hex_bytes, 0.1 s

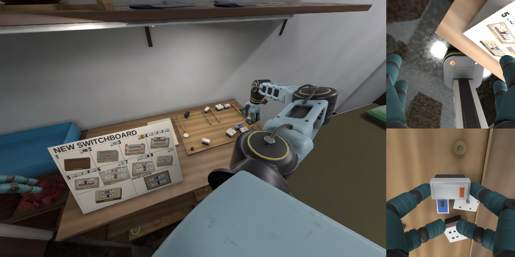R 335 532 590, 0 100 1, 37 1 -93, 41, tips 19 -29 131, 19 28 131, -19 14 109, -19 -13 109. L -466 354 76, 0 100 0, 58 0 81, 112, tips 19 66 131, 19 -66 131, -19 -66 131, -19 66 131. Base. Head -54 46. Camera 625, 0 72 70, 100 0 0

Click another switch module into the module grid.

7F37FE801800800800C39800800800800800800800800800800800800800800800800800800000800800800800800800800800800800800800800800800800800
